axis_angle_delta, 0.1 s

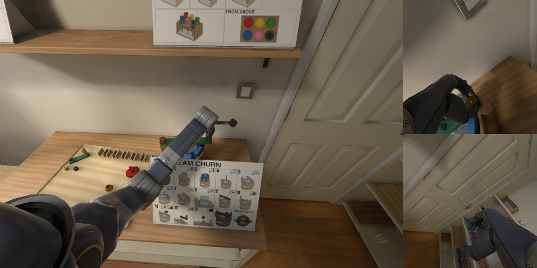R 353 -401 1278, 26 -33 -91, 89 -29 36, 41, tips 15 19 125, 21 75 126, 4 74 125, -12 74 122, -27 77 110. L 651 136 1046, 0 1 -100, -98 -21 0, 20, tips 18 -30 124, 23 -65 125, 5 -64 124, -10 -43 56, -22 -42 51. Base. Camera 113 20 1597, 69 20 -69, 28 -96 0

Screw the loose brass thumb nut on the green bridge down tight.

right position: 0.0 0.0 0.0; rotation: -0.98 -0.18 0.02 0.1; gripper: 4.1; thumb: 0.0 -0.1 0.0; index: 0.0 0.0 0.0; middle: 0.0 0.0 0.0; ring: 0.0 0.0 0.0; little: 0.0 0.0 0.0
left position: 0.0 0.1 0.0; rotation: 0.04 0.11 -0.99 0.8; gripper: 0.6; thumb: -0.2 -0.4 -0.1; index: 0.0 0.1 0.0; middle: 0.0 0.2 -0.1; ring: 0.0 0.1 0.0; little: 0.1 0.1 0.1
base: 0.0 0.0 0.0
